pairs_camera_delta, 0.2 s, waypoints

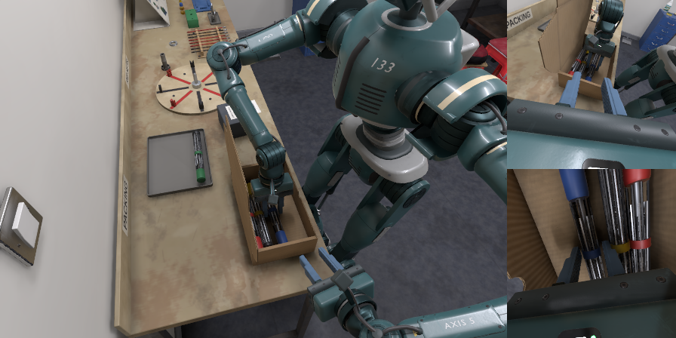R 57 124 966, 6 76 65, -97 20 -14, 35. L 125 184 669, -35 -41 84, 92 -32 23, 34. Base. Camera 849, -2 -64 -77

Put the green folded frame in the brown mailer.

R: position x=-2 y=-24 z=-22 rotation rx=+0.0 ry=+0.3 rz=+0.4 grip=+4 | L: position x=+0 y=+0 z=+0 | base forward=+0 left=+0 turn_left=+0.0
